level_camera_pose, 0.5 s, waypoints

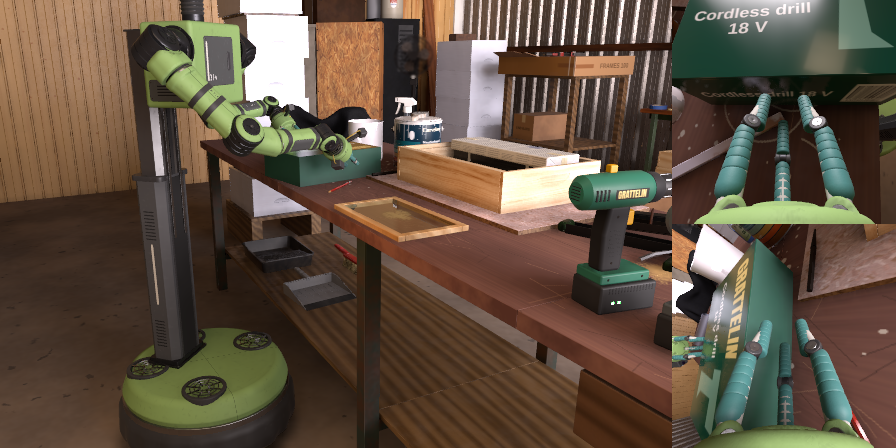R 44 332 1884, 37 44 82, 81 27 -51, 32. L -142 322 2162, 53 59 -61, -56 -29 -77, 38. Camera 993, 0 28 96, 100 1 0
R511583721537544582581527449032 L464581790553559439444471423038

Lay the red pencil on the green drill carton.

R503589699530558576570540441032 L462571798553559440444471422038
